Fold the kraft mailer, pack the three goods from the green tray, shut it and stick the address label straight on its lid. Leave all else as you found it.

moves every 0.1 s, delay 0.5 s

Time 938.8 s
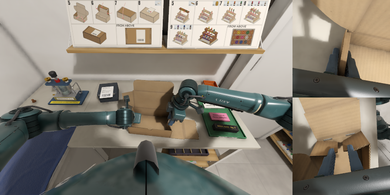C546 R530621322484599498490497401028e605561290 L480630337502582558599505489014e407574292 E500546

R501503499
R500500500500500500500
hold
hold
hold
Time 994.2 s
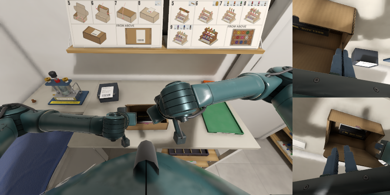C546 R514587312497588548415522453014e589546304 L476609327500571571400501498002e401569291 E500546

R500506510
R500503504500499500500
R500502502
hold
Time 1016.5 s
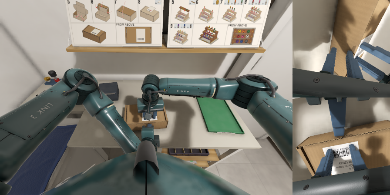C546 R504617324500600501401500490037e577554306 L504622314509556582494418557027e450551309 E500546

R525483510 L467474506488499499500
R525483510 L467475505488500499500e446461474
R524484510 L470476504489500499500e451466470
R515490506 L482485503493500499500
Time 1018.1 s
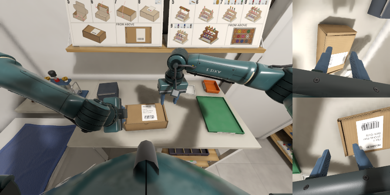C546 R526598333500600500401500490050e594544301 L475597316512581558492443582040e403518296 E500546

hold
hold
hold
hold
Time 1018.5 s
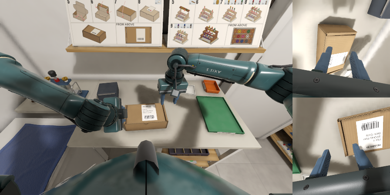C546 R526598333500600500401500490050e594544301 L475597316512581558492443581040e403518296 E500546

done
